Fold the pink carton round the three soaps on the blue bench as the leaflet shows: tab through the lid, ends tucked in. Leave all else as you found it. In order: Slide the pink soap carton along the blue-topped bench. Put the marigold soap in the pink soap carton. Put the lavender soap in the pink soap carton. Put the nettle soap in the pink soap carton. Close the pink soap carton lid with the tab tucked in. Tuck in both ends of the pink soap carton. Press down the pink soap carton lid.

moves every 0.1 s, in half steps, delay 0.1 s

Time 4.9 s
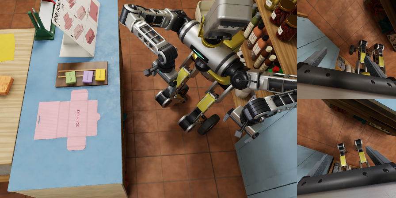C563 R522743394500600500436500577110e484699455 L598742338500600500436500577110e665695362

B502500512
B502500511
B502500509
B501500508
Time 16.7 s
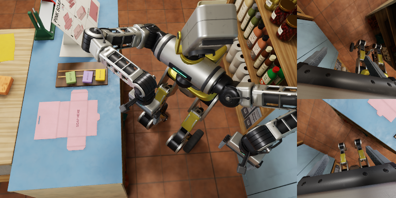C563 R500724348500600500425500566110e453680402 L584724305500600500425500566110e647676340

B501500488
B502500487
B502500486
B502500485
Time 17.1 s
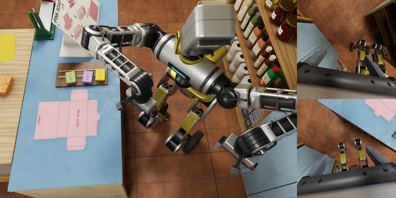C563 R497724350500600500428500569110e452680405 L579723304500600500428500569110e643676336

B502500485
B502500485
B502500484
B502500483
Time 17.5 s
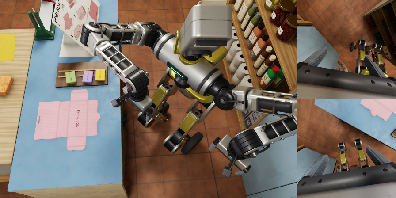C563 R494724352500600500431500572110e451680409 L574724302500600500431500572110e639676331

B503500483
B503500483
B503500482
B502500482
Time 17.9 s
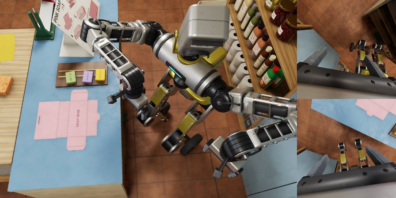C563 R490724354500600500435500576110e450680414 L567724300500600500435500576110e634676326

B502500482
B502500482
B503500482
B503500482
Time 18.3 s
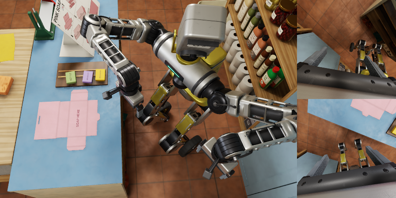C563 R486724357500600500439500579110e450680419 L560723299500600500439500579110e629676321

B503500482
B502500482
B502500482
B503500482
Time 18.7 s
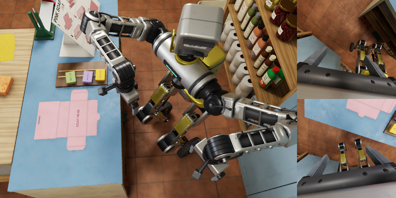C563 R483724360500600500443500582110e449680424 L553724298500600500443500582110e623676317

B503500483
B502500483
B502499484
B502499484
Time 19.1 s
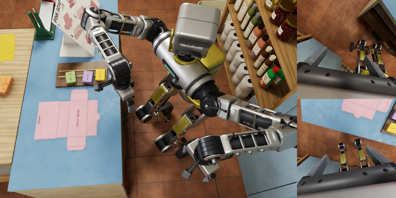C563 R479724363500600500448500585110e449680428 L547724298500600500448500585110e617676313

B502500485
B502501485
B502500486
B502500486
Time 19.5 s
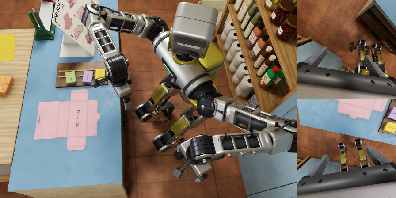C563 R477724367500600500452500587110e450680433 L541723298500600500452500588110e611676309

B502500487
B502500488
B502500489
B502500490
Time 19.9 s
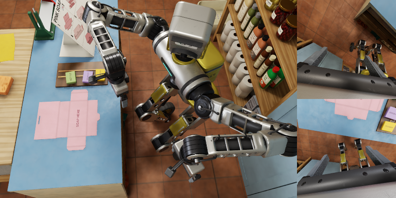C563 R474724369500600500455500589110e450680436 L536724298500600500455500589110e607676307

B501500491
B501500492
B501500493
B501500494
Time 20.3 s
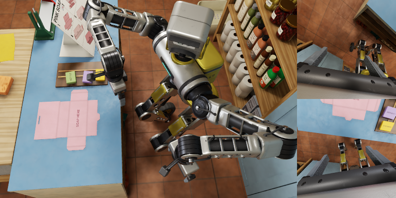C563 R473724371500600500458500591110e450680439 L532723298500600500458500591110e603676305

B501500494
B500500495
B500500497
B500500498
